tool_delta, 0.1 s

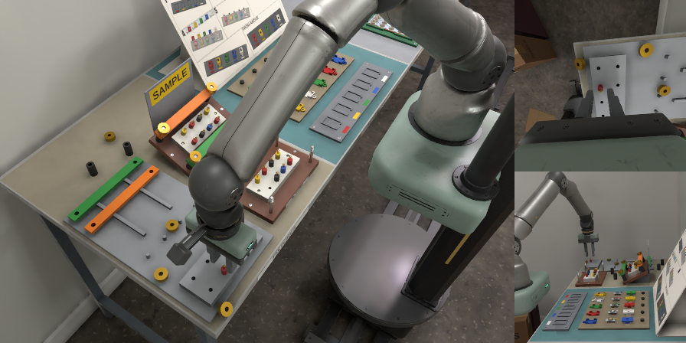R -50 685 365, 0 100 0, -83 0 55, 26. Base. Camera 755, 1 77 64, 100 -2 0

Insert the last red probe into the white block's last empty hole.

R500500521 B500500500
